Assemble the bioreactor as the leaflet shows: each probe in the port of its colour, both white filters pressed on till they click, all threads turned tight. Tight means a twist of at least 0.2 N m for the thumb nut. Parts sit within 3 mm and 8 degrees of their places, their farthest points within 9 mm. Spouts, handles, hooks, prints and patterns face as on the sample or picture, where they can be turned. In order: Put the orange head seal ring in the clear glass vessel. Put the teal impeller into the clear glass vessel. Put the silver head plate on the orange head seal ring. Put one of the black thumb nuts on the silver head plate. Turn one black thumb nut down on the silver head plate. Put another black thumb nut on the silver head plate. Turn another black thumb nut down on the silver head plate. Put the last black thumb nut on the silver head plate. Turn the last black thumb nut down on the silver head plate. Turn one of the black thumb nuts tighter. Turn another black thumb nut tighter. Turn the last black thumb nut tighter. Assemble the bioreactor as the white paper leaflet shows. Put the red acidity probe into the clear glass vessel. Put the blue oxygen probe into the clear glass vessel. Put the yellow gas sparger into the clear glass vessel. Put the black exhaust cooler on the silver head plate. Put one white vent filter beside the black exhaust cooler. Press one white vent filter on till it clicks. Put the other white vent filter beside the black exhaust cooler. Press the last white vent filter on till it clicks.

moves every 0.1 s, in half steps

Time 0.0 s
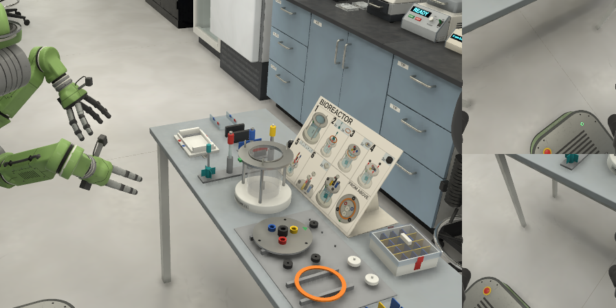C529 R420705583526563573592507461126t518426647i518574647m482574647r482426647e340690573 L393705661558579481481491402126t518574647i518426647m482426647r482574647e305699636

hold
R500494500 L500494500
R500480500e500482500 L500480500e502482500
R500464500e500464500 L500464500e500464500
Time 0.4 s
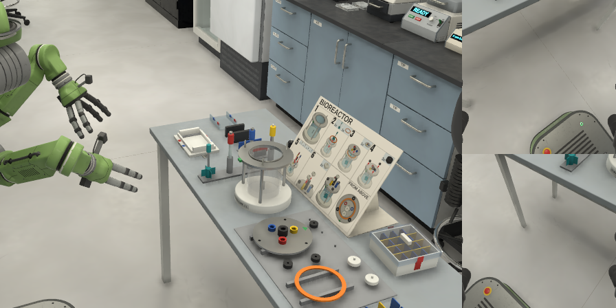C529 R420702583526563573592507461126t518426647i518574647m482574647r482426647e340689572 L393702661558579481481491402126t518574647i518426647m482426647r482574647e305698636

R498454500e500454500 L500454500e500454500
R498456500e500456500 L498456500e500456500
R498464498e500460502 L498464500e496458497
R500482500e500476502 L500482500e496474497
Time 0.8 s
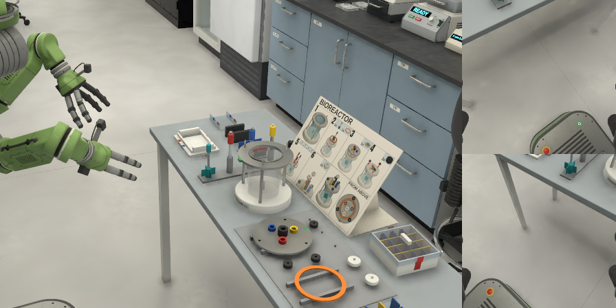C529 R420693583526563573592507461126t518426647i518574647m482574647r482426647e340680573 L393694661558579481481491402126t518574647i518426647m482426647r482574647e305688636

hold
R500500500
hold
hold
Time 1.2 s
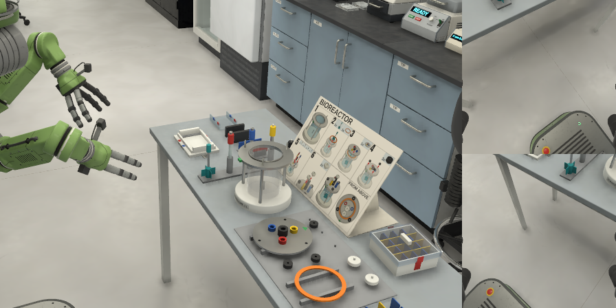C529 R420693583526563573592507461126t518426647i518574647m482574647r482426647e340679573 L393694661558579481481491402126t518574647i518426647m482426647r482574647e305687636

R512504492498504502500t500502500i500499500m500499500r500501500 Lt500498500i500502500m500502500r500498500
R524512480496508501500t500507500i500493500m500493500r500507500 L498498500t500493500i500507500m500507500r500493500
R538518468495514503500t500511500i500489500m500489500r500511500 Lt500488500i500512500m500512500r500488500
R550524458493520503500t500513504i500480505m500480505r500520505 Lt500489500i500511500m500511500r500489500
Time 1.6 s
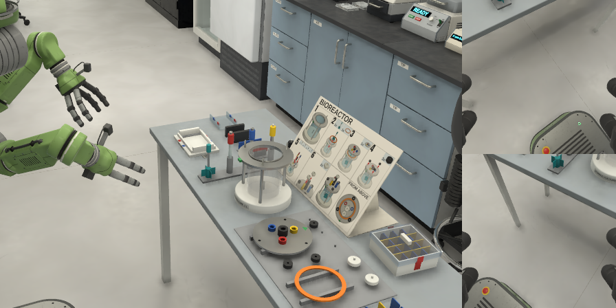C529 R426696578530566569588508454113t518435647i518564647m482564647r482436647e343680571 L393694661558579481481491402112t518564647i518436647m482436647r482564647e305687636

R564530448491524505500t500498500i500501500m500501500r500499500 Lt500491500i500511500m500511500r500489500
R573534441489528504500t500498499i500500499m500500499r500500499 Lt500494500i500511500m500511500r500489500
R578536438489530504500i500504497m500504497r500496497 Lt500496500i500511500m500511500r500489500
R578536436489530502500t500503499 Lt500495500i500511500m500511500r500489500
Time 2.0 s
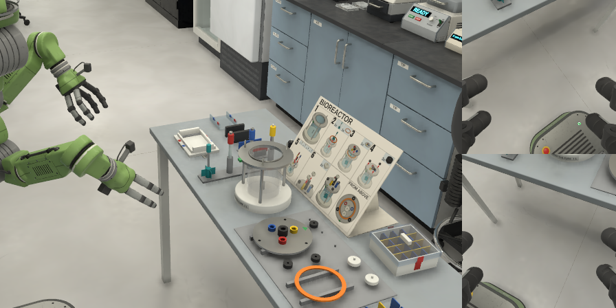C529 R442704566540571558578507437111t518435647i518562647m482562647r482438647e352685566 L393694661558579481481491402091t518556647i518449647m482449647r482551647e305687636

R576536436489530502500t500516502i500479502m500479502r500521502 Lt500493500i500511500m500511500r500489500
R576536436489532502500t500536499i500450496m500450496r500550496 Lt500492500i500511500m500511500r500489500
R576536438490532500500t500498499i500503499m500503499r500497499 Lt500491500i500512500m500512500r500488500
R573534441490530500500 Lt500491500i500512500m500512500r500488500
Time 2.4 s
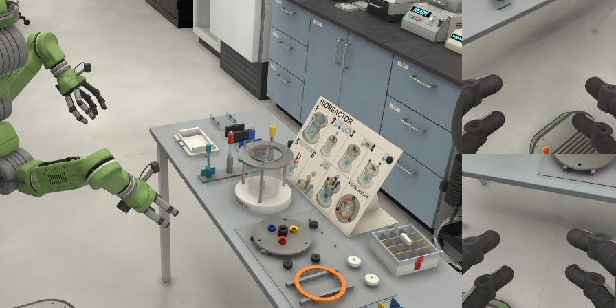C529 R458712552550575543562504422074t518451648i518541649m482541649r482459649e362688561 L393694661558579481481491402068t518546647i518462647m482462647r482538647e305687636

R564530448492528499500 Lt500491500i500512500m500512500r500488500
R554524457494524499500 Lt500492500i500505500m500505500r500495500
R538518468494518499500 Lt500489500i500506500m500506500r500494500
R526512480496512499500 Lt500488500
